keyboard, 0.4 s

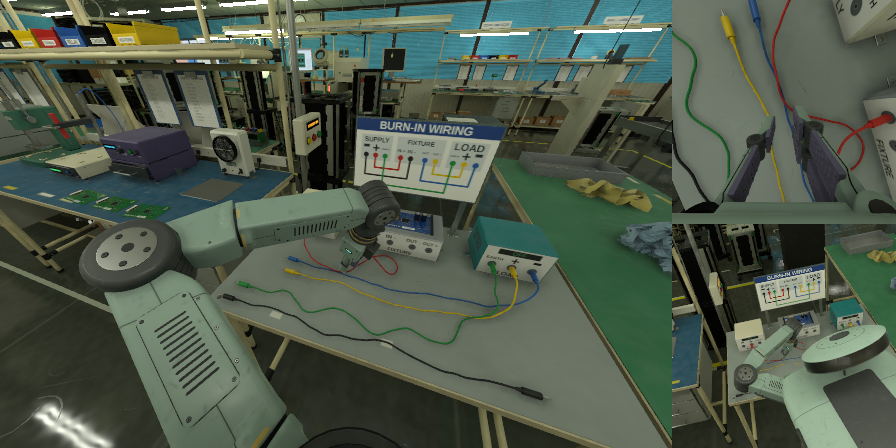R 32 448 437, -18 94 29, 62 -12 78, 22. Base. Camera 519, 0 58 81, 100 0 0

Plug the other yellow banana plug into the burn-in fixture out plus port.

> a88 f16 w1 q14
